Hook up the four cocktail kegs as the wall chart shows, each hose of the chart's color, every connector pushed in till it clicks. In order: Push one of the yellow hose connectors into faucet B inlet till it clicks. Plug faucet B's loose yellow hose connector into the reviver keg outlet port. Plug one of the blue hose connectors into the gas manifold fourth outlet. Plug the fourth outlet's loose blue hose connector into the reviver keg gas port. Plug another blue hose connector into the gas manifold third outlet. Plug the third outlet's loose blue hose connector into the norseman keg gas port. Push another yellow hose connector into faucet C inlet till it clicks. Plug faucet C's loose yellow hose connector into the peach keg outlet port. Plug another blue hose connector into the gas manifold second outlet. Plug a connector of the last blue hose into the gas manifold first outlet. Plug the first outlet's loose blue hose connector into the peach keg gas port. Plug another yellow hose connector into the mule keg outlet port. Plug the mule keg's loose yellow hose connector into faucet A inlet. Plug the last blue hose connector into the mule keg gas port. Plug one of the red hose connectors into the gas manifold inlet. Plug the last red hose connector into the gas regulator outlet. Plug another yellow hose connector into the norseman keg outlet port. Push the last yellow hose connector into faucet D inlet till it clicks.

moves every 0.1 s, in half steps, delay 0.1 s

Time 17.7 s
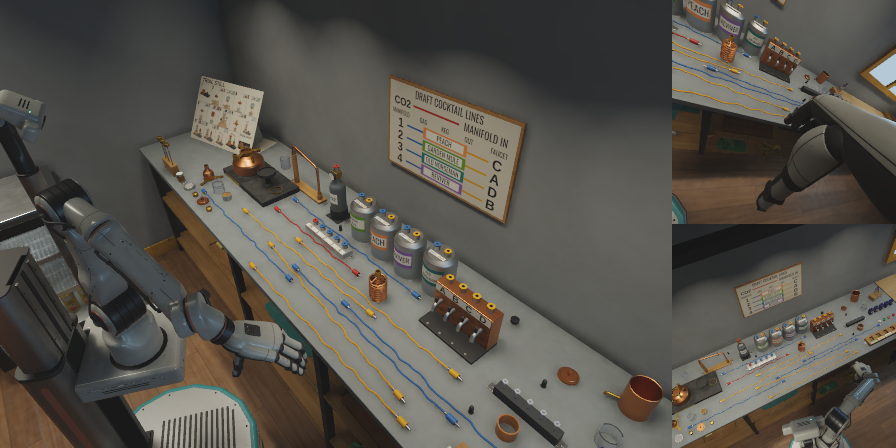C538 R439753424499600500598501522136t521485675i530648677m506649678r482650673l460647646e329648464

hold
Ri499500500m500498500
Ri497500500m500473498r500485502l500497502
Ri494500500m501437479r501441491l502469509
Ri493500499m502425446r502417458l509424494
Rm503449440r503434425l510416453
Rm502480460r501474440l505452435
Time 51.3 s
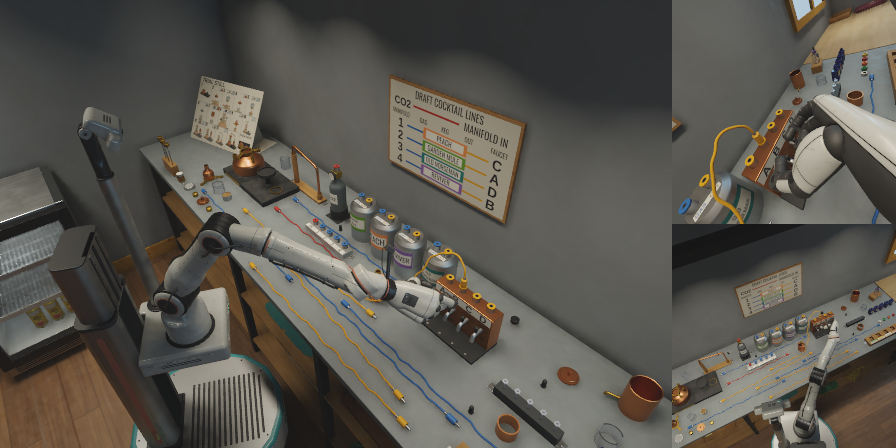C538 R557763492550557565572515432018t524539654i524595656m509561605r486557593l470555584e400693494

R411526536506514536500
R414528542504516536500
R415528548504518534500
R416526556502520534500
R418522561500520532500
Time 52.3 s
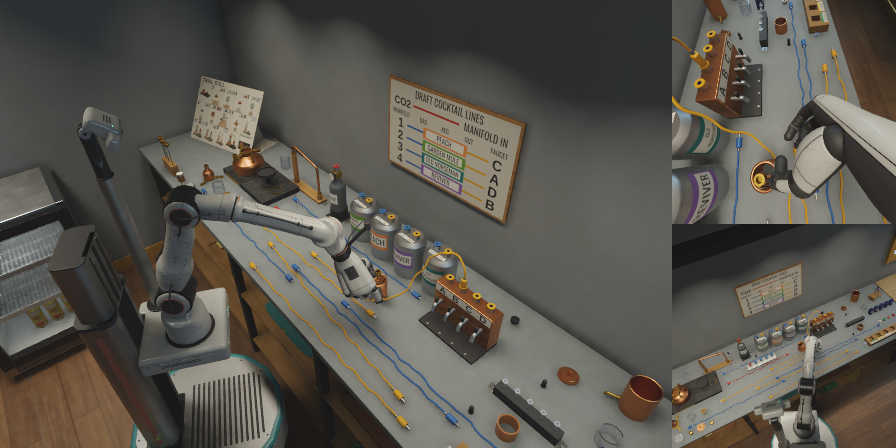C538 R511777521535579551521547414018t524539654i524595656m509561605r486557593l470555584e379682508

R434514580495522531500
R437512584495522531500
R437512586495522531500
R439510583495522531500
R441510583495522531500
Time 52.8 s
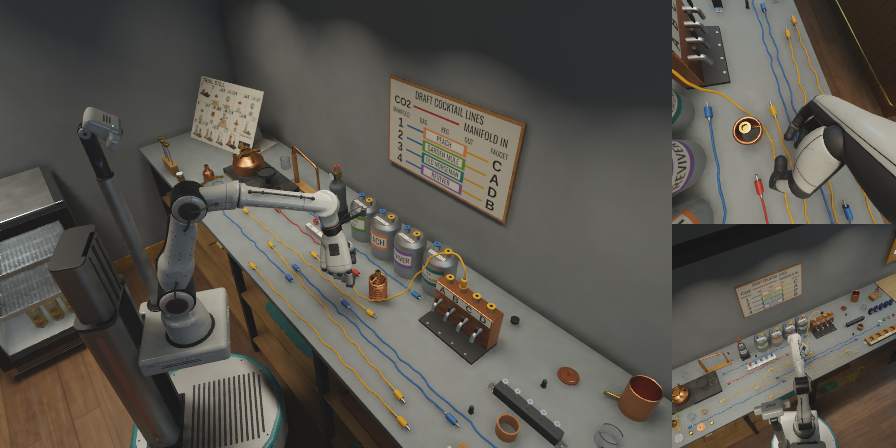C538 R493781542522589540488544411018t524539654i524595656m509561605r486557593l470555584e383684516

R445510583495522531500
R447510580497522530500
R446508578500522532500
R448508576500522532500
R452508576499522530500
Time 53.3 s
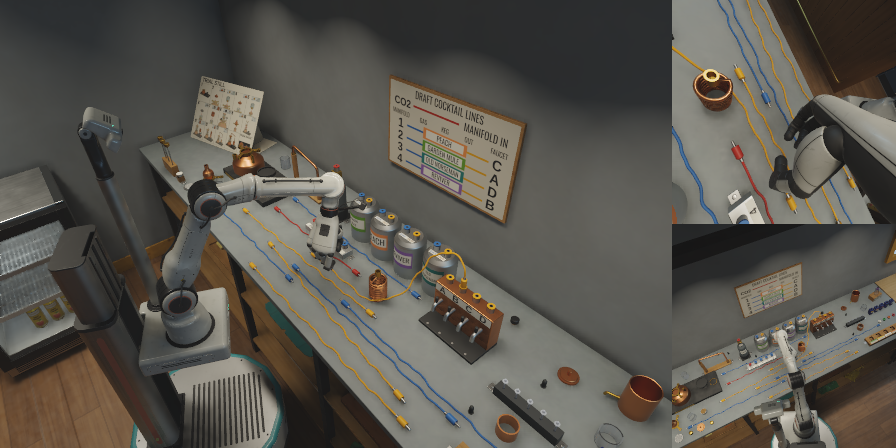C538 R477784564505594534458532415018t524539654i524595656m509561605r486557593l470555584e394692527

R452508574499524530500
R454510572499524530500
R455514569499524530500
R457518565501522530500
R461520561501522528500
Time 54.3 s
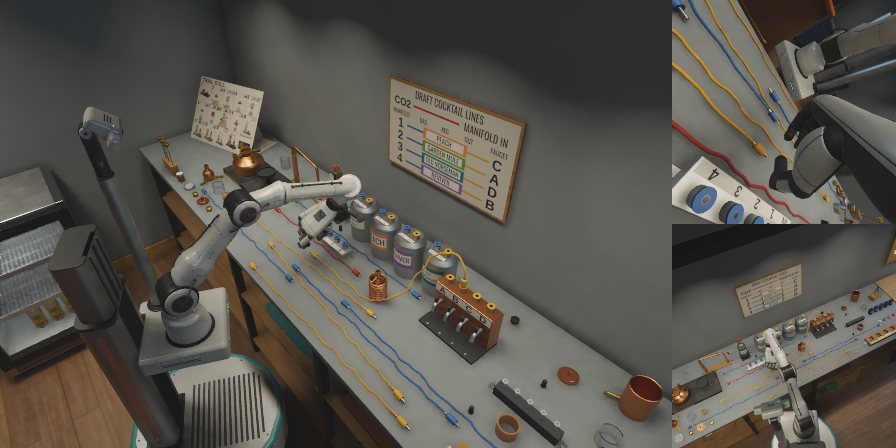C538 R456794594473590535421501438018t524539654i524595656m509561605r486557593l470555584e411712542

hold
hold
R500498498
R500502498504500502500
R499516494513502509500t500504499i500497499m500501499r500500499
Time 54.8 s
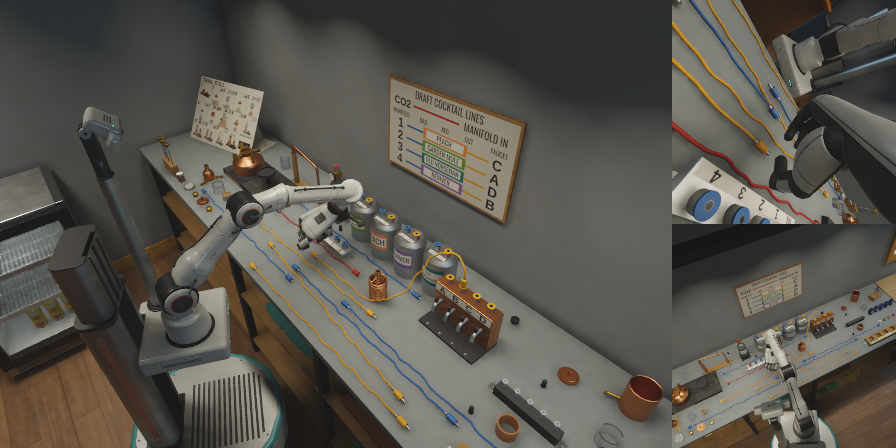C538 R455796595472589536421500439018t524539654i524595656m509561605r486557593l470555584e411713542

R501530490524502515500t500501500i500499500m500501501r500500501
R501542490528502519500t501505499i501496499m500500499r500500499l500500499
R499546492526502519500t500498501i500500501m499500501r500500501l500500501
R499544494515500512500t500499501
R499536494506500503500m500500501
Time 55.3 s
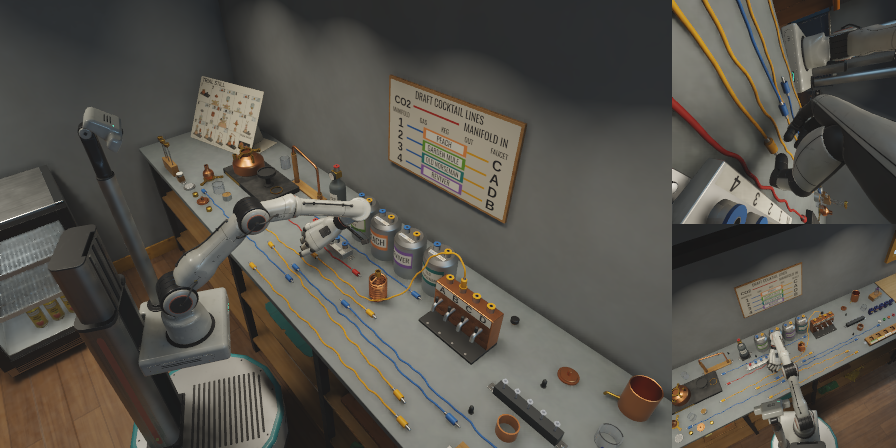C538 R455806594460575553420500440015t524541654i525592656m509562605r486557594l469555584e418719539

R498528498
R498522498
R500514498
hold
Rt501499501
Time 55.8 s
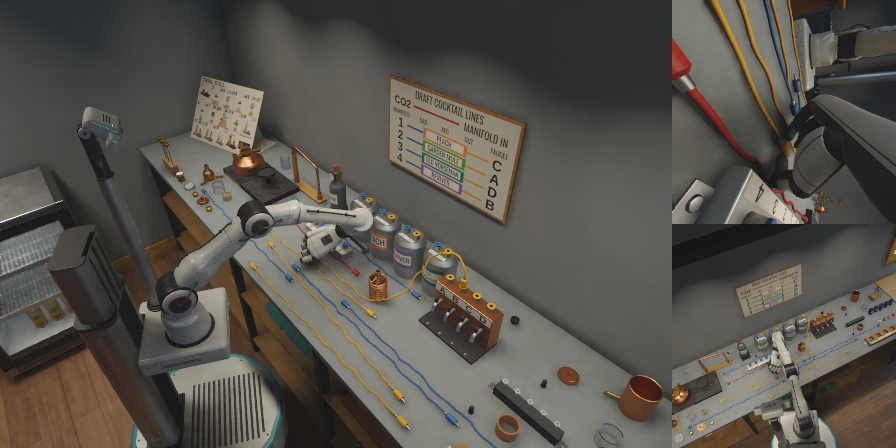C538 R455810594460574554420500441016t523541654i524594656m509562605r486557594l469555585e419720539

hold
Rt501502501i500498501
R500510496t501504501i500496501
R502506496
R502504496i500495500
R502502498t501502500i501495500
R502502498i501494500
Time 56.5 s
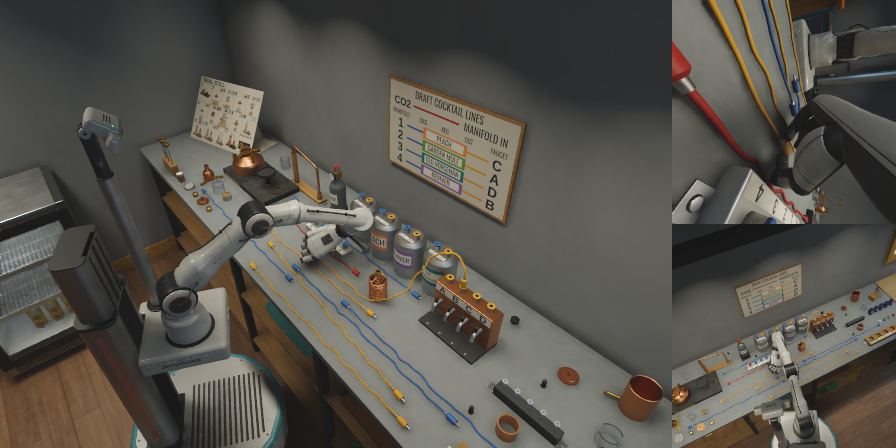C538 R455810594460574554420500440011t524545655i524591657m509562605r486557594l469555585e419720539

Rt501502500i501495500
Rt501502500i501495500
Rt501503500i501494500
Rt500503500
Rt500503500i501494500
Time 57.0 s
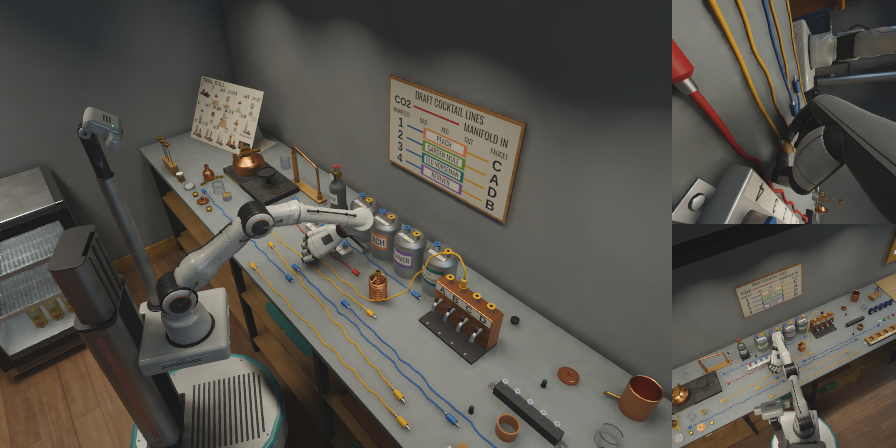C538 R455810594460574554420500440005t524548655i525587657m509562605r486557594l469555585e419720539

Rt500503500i501494500
Rt501502498i501496498r500500499l501500499
Rt501511494i502488493m500500497r500500496l501501497
Rt503520489i504480488m500499495l501501496
Rt503522489i505478488r500500496l501501496
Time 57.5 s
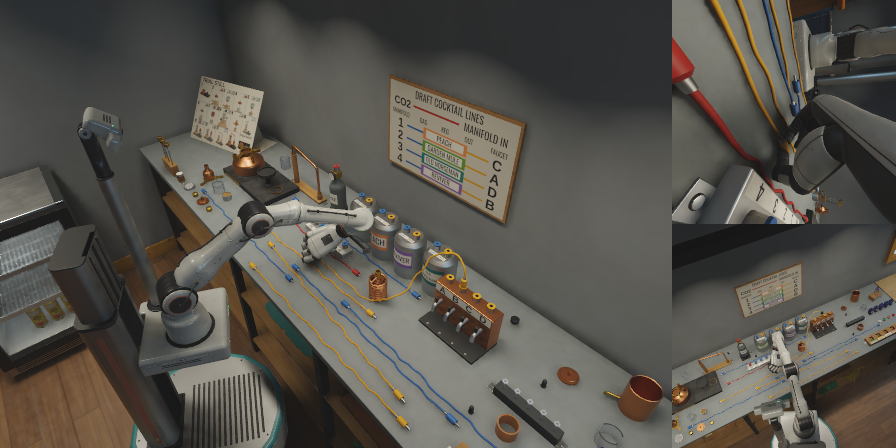C538 R455810594460574554420500440002t525550654i525584656m509561602r486557591l470556582e419720539

Rt503522489i505477488m500500495r500500496l501501496
Rm500500495r500500496
R500498498i505477487m500500496r500501496l500501497
R502480496500498498500t503523488m500500496r500501496l500501497
R503456494500498496500m500500496r500501496l500501497
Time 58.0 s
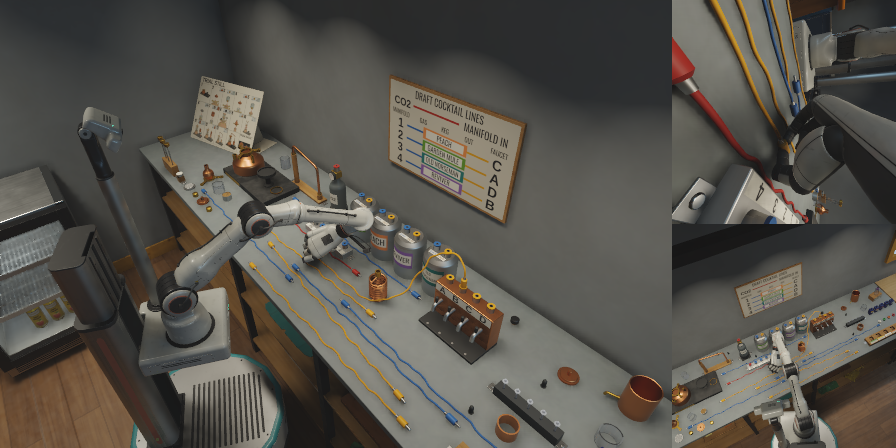C538 R456809594460575553420500440002t525550654i525584656m509561595r486558585l470558576e419720539

R511434487494494487500t502521489i504480488m500500496r500501496l500501497
R520428480490490479500t502517492i504483491m500501496r500501496l500501497
R528436477487488473500t501516492i503484491
R531452472487486471500t502518491i503482490m500502498r499502498
R533460470486486469500t502520489i503479488m500502499
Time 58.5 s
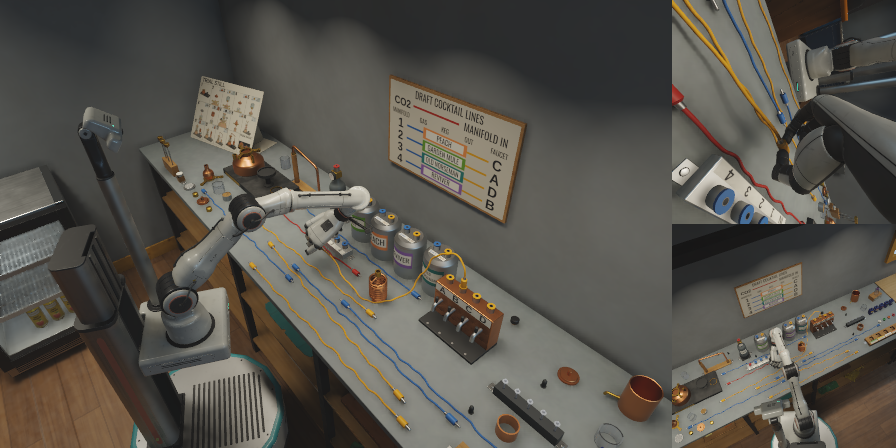C538 R463793588472585544427511432002t525550654i525584656m509563589r486559580l469559572e412711538

R533470470485486470500t503523488i505477487r499502499
R537474472484486468500t502521489i503479488
R539476471484486468500i503478487
R541478469484486468500t503522488i501477486
R539480471485486470500t505521490
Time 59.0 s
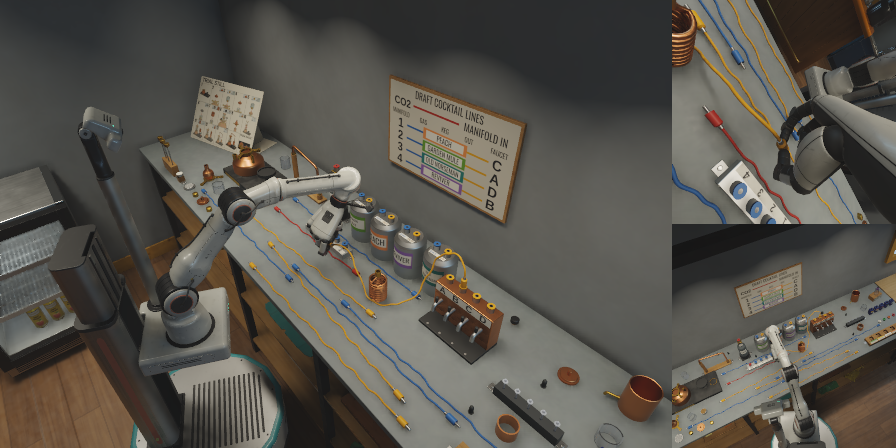C538 R475787580493595529441520422002t523550654i526584657m509564589r485561579l469559572e406704537

R543480471485486470500
R549478470485486470500
R557472469485486470500t503523487i505478486
R563470471484484468500
R567464472484484468500
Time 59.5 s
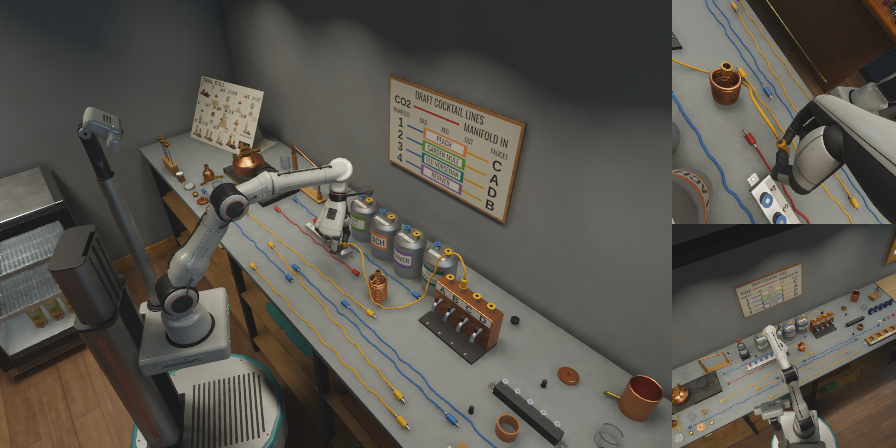C538 R491781572517597517460523411003t525550655i525583657m509564589r485561579l469559572e401700537

R572458474484484468500
R576452475485486470500
R576448477485486470500
R572442480482486468500
R566440480482486468500
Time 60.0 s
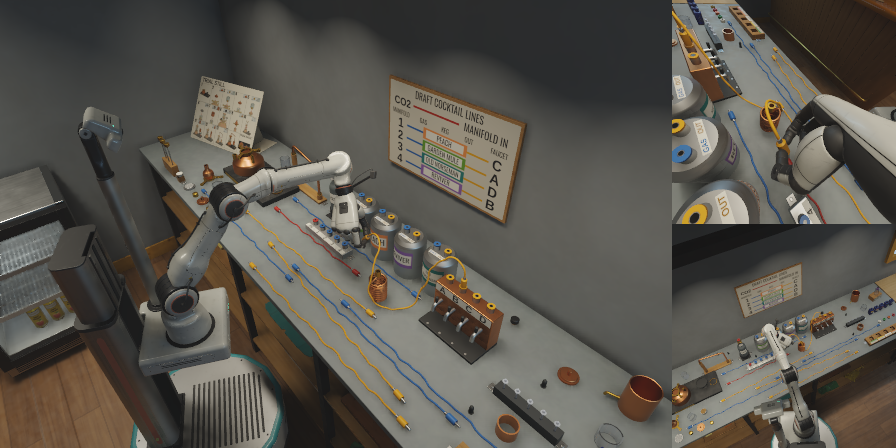C538 R513768565542591508479518404003t526550655i525583657m509564589r485561579l469559572e401700537

R562438483484486468500
R560442483484484468500
R557448488485486470500
R555456492485486470500
R552468498487488473500
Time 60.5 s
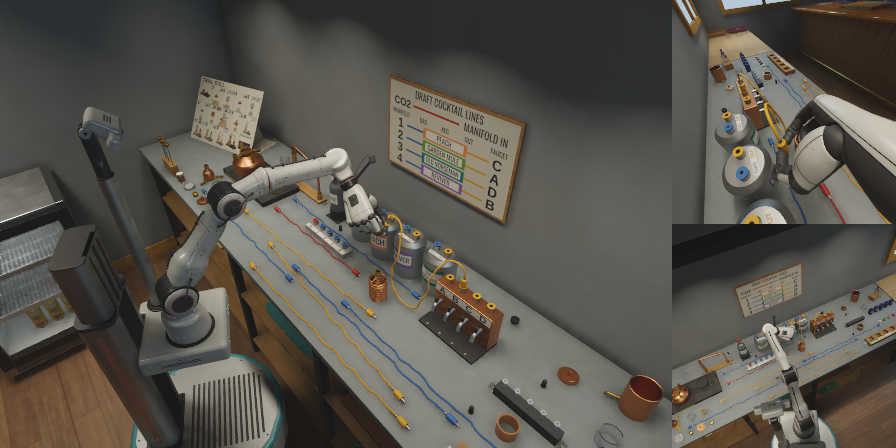C538 R531753562564577503497507400003t526550655i525583657m509564589r485561579l469559572e400699537

R547480503489490477500
R539498506492492481500
R529510509494494487500
R515510506497498492500
Rt501522488i504480488
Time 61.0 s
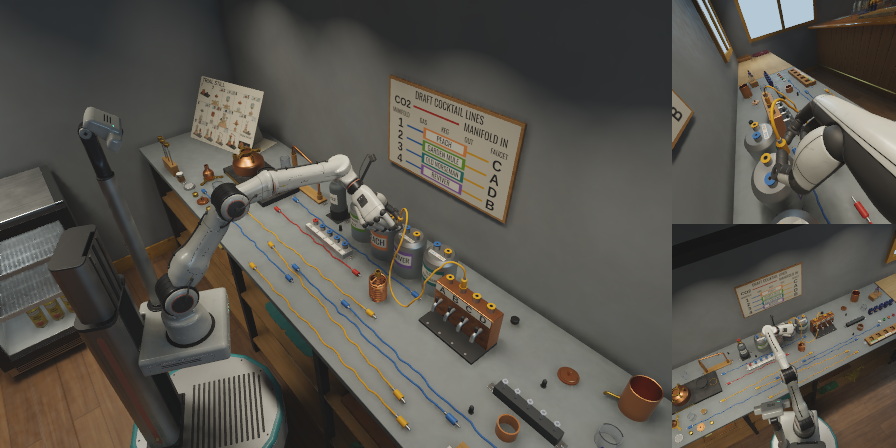C538 R541752565574567503504500400003t526550655i525583657m509564589r485561579l469559572e402702539

Rt501518491i504483491m500501499r500501499l500501499
Rt500513493i501487493m500501497r500502498l500501498
Rt501509496i497490494m500501498
Rm500499500l501500500
R500498496m500499502r500499501l501499501
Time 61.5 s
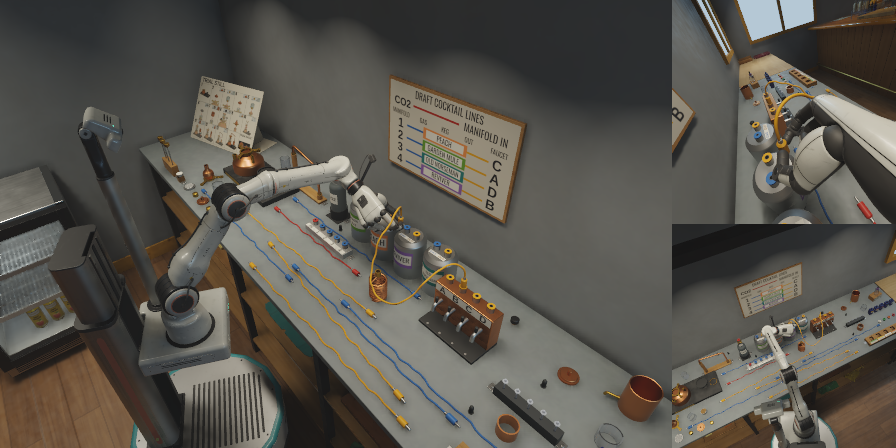C538 R541752565574567503504500400004t524549654i525583657m509565587r486562578l468560570e402702539

R499498494
hold
hold
hold
hold
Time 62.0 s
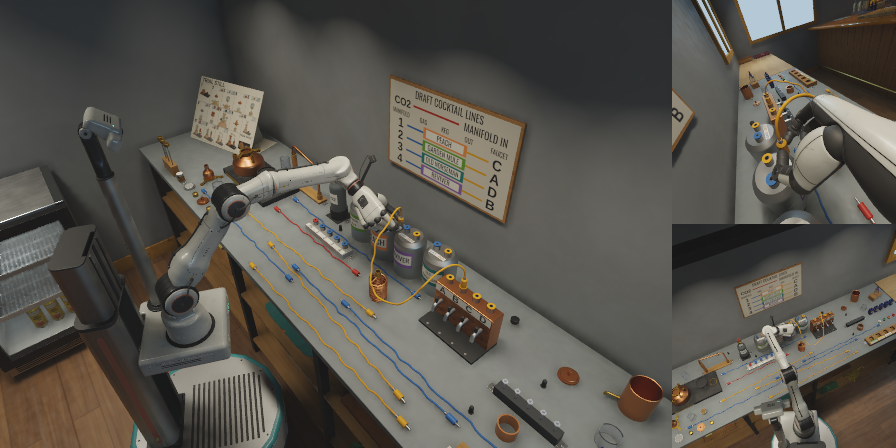C538 R541752564574567503504500400003t524549654i525583657m509564588r486561579l469559571e402702539

hold
hold
hold
R526504497498500498500
R552508498496500496500
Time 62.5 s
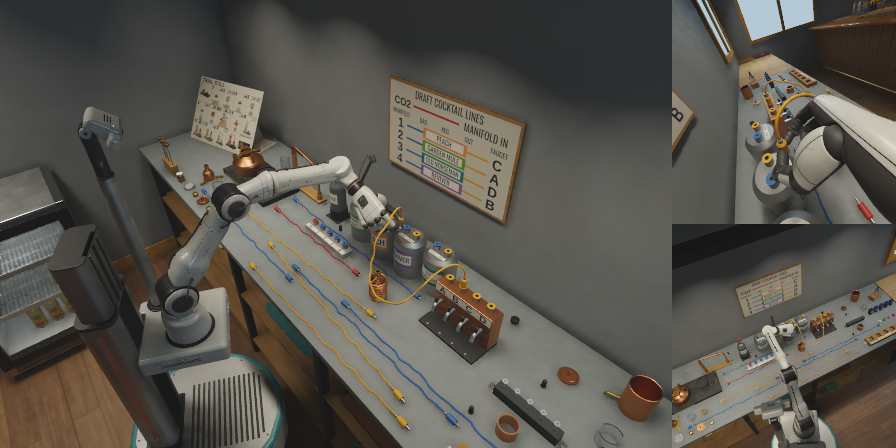C538 R543752564575567502504499400003t524549654i525583657m509564588r486561579l469559571e404704539

R558514498t502512494i502489494
R548510499498500496500t502514493i503487493m500500501l501500501
R534510498t502517492i503485492
R522512498t502519490i503482490
R510508497t503521489i504480488
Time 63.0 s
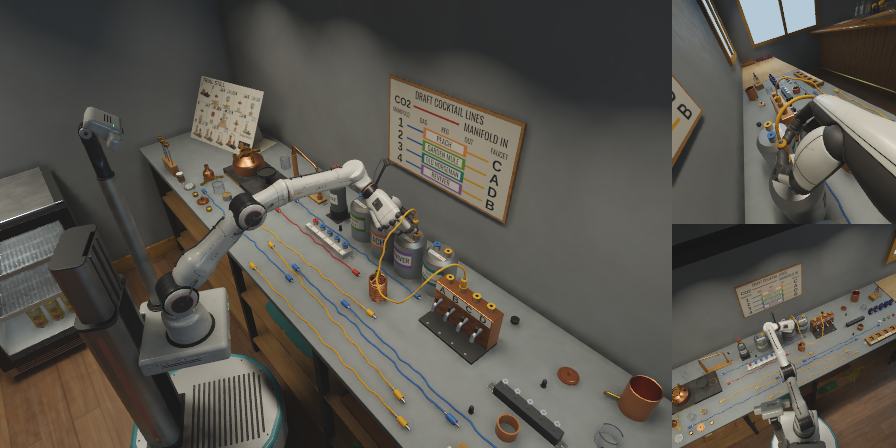C538 R555756564575566501503497400003t525549654i525583656m509564589r486561579l469559572e414716543

Rt503524487i505478487
R498496498t502521490i504480489m500500499
Rt501517492i503484492m500501497r499501498l500501498
Rt501513494i502488494
Rt501512495m500500499r500501499l500500499
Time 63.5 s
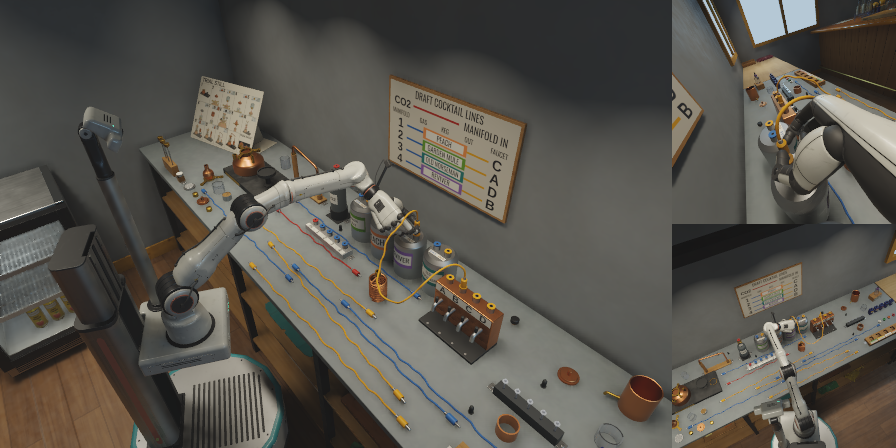C538 R556757564576565501503497400004t525549655i525583657m509565587r485562578l468560570e414716543

R500500498m500499501l501499501
R500504500500498502500
R500508498m500500502r500499501
R498506496
R498506498
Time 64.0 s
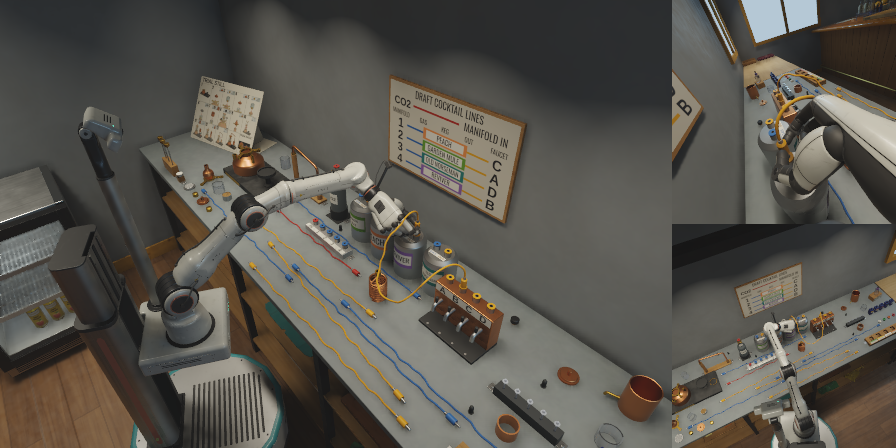C538 R556758564575566501504497400003t525549655i525583657m509564589r486561579l469559571e414716543

R498504498
hold
Rt502514493i503486493l501500501
Rt502515493
Rt501512495i502488495
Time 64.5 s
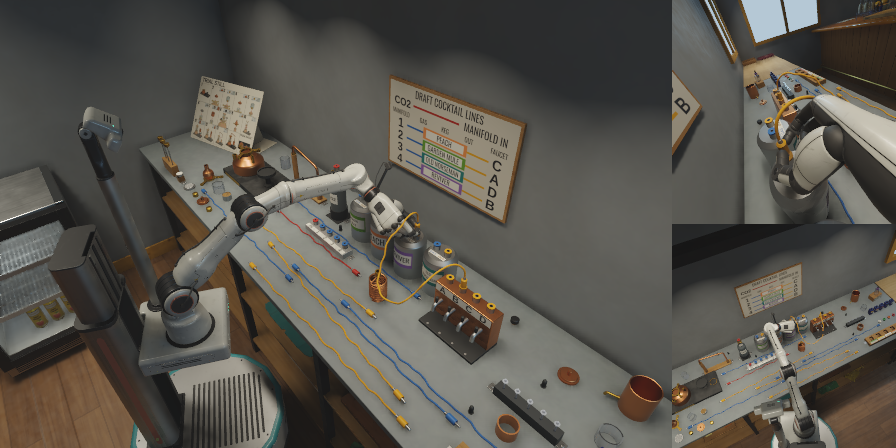C538 R556759564575566501504497400003t525549655i526583657m509564589r486561579l469559572e414716543

Ri502488494
hold
hold
R500502498
R500506498
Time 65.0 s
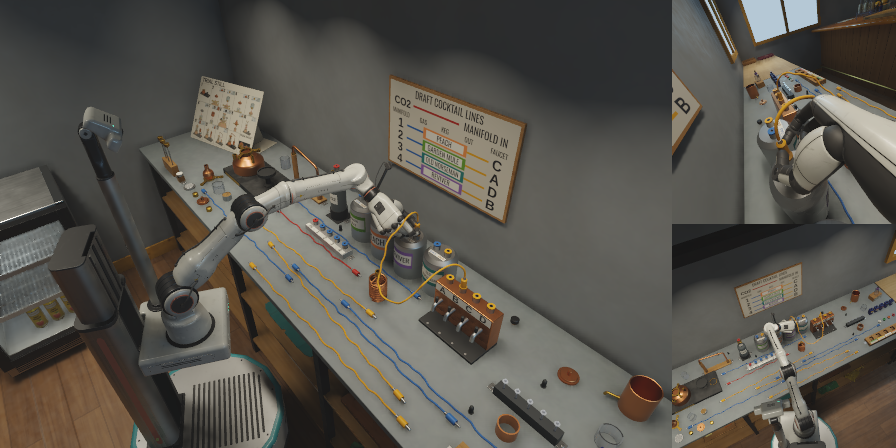C538 R556759565575566501504497400003t525549655i526583657m509564589r486561579l469559572e414716543

Rt502513494i502487493
Rt502516493i503485492
Rt502518492i503482491
Rt502520490i503480489
Rt502522488i503478487
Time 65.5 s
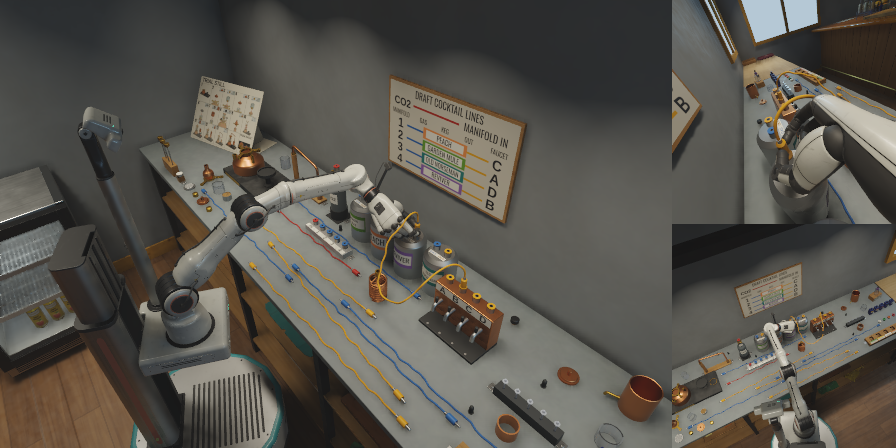C538 R556760564575566501504497400003t525550655i526583657m509564589r486561579l469559572e414716543

Rt503525487i505476486
R498508498
R498512498
R498514500
R500516500
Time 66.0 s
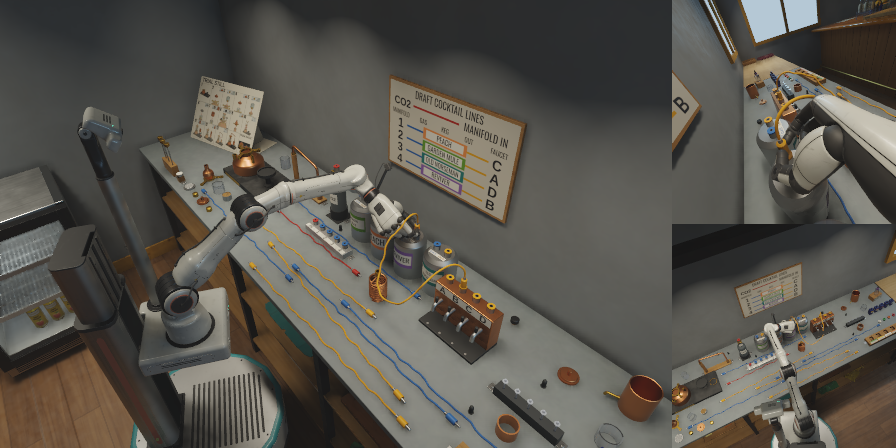C538 R556761564575566501504497400003t525550655i525584657m509564589r486561579l469559572e414716543

hold
hold
R500504498t501517492i503484492
R500498498t500504498i501496498
R500496500498500500500t500499500i500501500
R500494500496500500500t500498500
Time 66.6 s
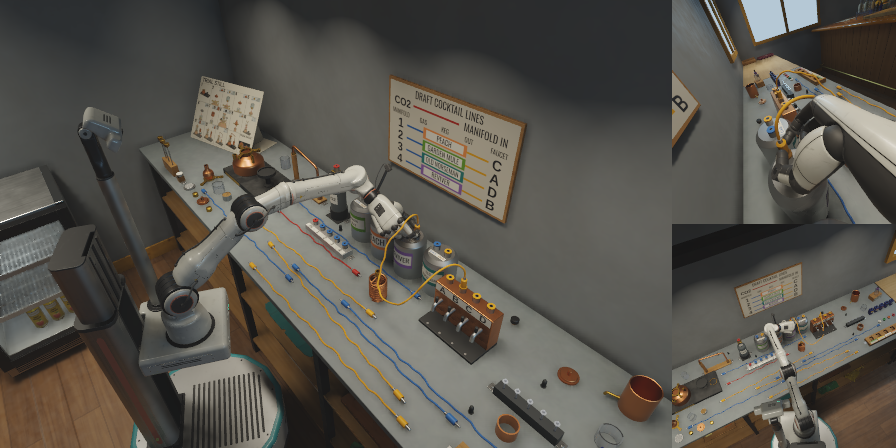C538 R556761564575566501504497400004t525549655i525584657m509564589r486561579l469559572e414717543

R500492498t500498500i500502500
R502490498t501497500i500502500
R504490498t500496500i499504500
R504492498t500497500
R502494496m500499503r500499502l500499502
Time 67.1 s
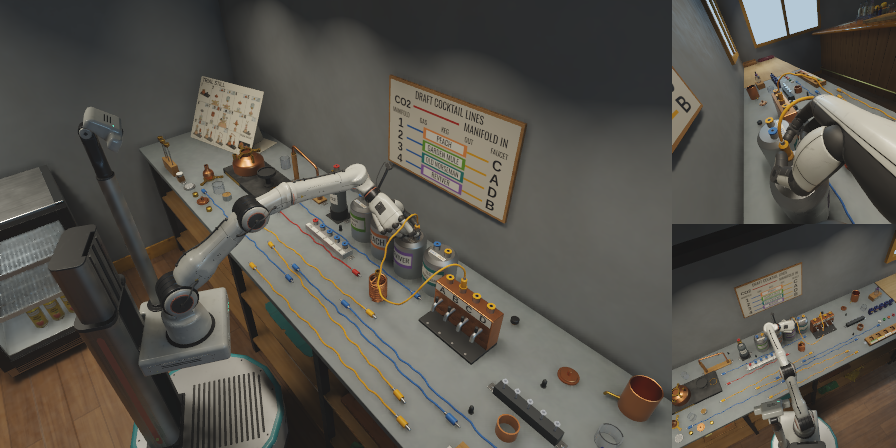C538 R557759565575566500504495400011t525545655i525589657m509564589r486561579l469559572e415718544

R500496496m500499508
Rt499500500m500499508r500497508l501497507
Rm500500509r500498505l501498505
Rm500499507r500496506l502497505
Rt500505500i501494500m499499507r500499508l501499507
